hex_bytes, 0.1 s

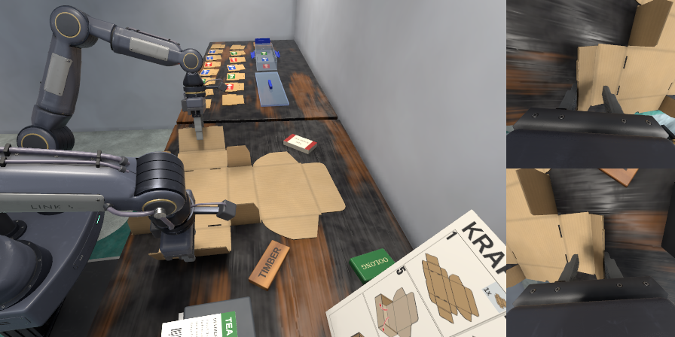R -140 458 344, -3 96 28, 10 28 -95, 45. L -184 459 779, 2 96 -27, 9 -28 -96, 45. Base. Camera 1307, -1 61 79, 100 2 0

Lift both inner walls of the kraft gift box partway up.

7FA7CF8087107FA7FFEE180382B8068F780E802EC9800800800
